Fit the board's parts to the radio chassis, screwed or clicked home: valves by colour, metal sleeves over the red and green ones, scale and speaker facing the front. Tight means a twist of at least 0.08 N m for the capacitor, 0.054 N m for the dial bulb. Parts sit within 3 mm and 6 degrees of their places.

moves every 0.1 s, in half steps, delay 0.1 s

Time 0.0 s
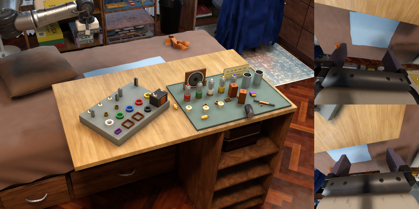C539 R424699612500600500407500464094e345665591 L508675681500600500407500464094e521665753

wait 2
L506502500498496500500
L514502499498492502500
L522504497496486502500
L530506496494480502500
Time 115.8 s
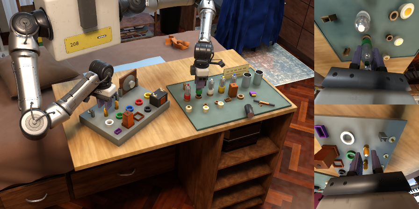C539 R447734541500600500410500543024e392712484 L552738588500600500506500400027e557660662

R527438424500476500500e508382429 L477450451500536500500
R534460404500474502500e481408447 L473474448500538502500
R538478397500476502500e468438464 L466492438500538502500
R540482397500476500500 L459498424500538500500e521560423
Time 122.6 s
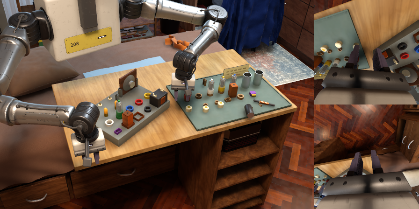C539 R448713442500600500405500468024e369669463 L531729548500600500400500505038e566671621

L610516535500496500500
L609518537500494500500
L607518541500494500500
L607516543500494498500
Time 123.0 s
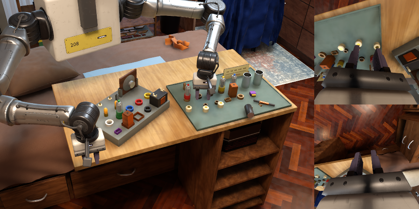C539 R448713442500600500405500468024e369669463 L554732555500600499400500502038e565668634

L607516547500494498500
L603518550500494500500
L602518556500494500500
L602516556
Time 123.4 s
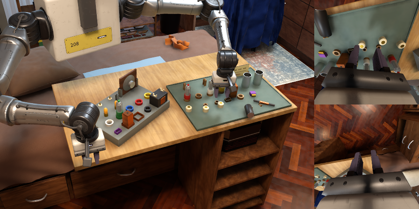C539 R448713442500600500405500468024e369669463 L576736564500600499400500497038e564666642

L602516558500496498500
L602516556500494498500e498496506
L600518556500494498500e500496500
L600518556500494498500
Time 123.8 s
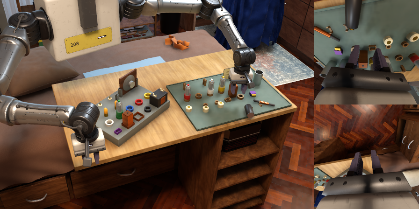C539 R448713442500600500405500468024e369669463 L597739576500600499400500494038e563666645

L593528552500494500500
L583538547
L552546529500498500500
L523544513
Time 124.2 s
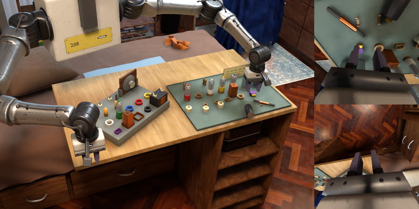C539 R448713442500600500405500468024e369669463 L617745587500600499400500490038e564668641

L504532502
hold
L502500500500500498500
L502498500
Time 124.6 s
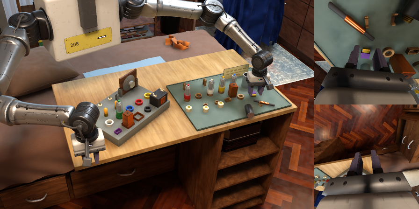C539 R448713442500600500405500468024e369669463 L619751588500600499401500490038e564671638

L500502500
L498514498500498500500
L500526498
L500530498502498500500
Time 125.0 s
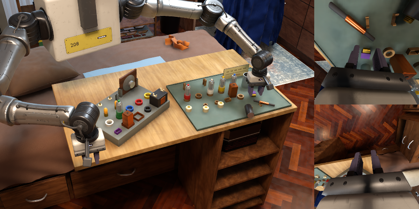C539 R448713442500600500405500468024e369669463 L620752588501600498401500489038e564672638

L500524498
L500514498
hold
hold
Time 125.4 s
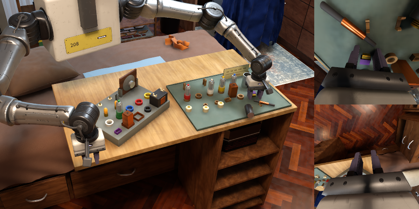C539 R448713442500600500405500468024e369669463 L620757588501600499401500489038e564674636

L500500500500500500462
hold
hold
hold
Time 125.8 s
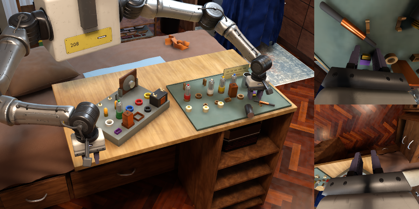C539 R448713442500600500405500468024e369669463 L620757588501600499401501489031e564674636

hold
hold
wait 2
L500474500
L496448500502496500500
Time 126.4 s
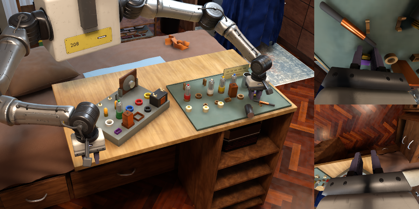C539 R448713442500600500405500468024e369669463 L620757588501600499401500489025e564674636

L484422493508488501500
L465418484516482505500
L450434477520478505500e504468504
L442462474524474506500
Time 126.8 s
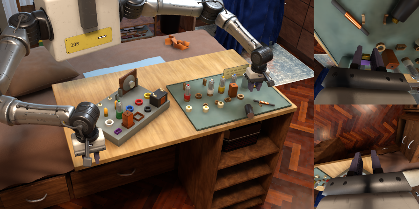C539 R448713443500600500405500468024e369669463 L615742586499600507402500480025e564668640

L424478465525472508500
L405482456525470510500
L395480450523472511500
R500496500500500498515 L395478448521472511500
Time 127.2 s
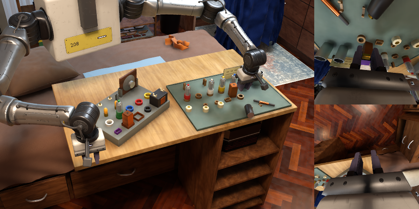C539 R448713442500600500405500468024e369669463 L598736579491597522408501461025e565666637

R502480504500502496500 L395478448521472513500
R505460510502506494500 L392478447521472515500e505506456
R514446529503512492500 L392478447521472517500e505504452
R525446553503514488500 L392478445519472517500
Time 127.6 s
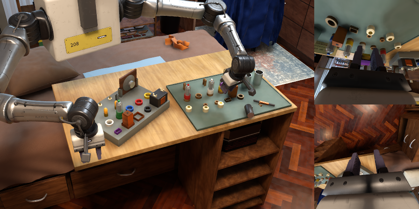C539 R449707444503600501404503471039e368668463 L577732569478592533417501444025e566667630

R535464578503516486500 L394478446519472517500
R540480594505516484500 L392478447517472517500
R540492600505516486500e512510501 L392478447517472519500
R542494600503516486500e520508501 L392476445515472521500
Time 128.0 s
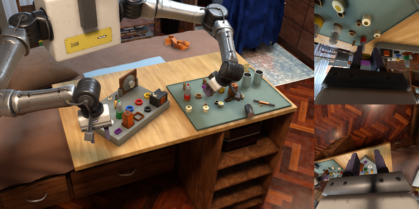C539 R456700460513599502403514482039e369668463 L555727558461583539430501428025e566670620

R542496600501516486500e524510501 L394476444515472521500
R542496600501514486500 L392476445513472521500
R542494600503514486500 L392476445513472521500
R542494600503514486500 L394476444511472521500e491516456
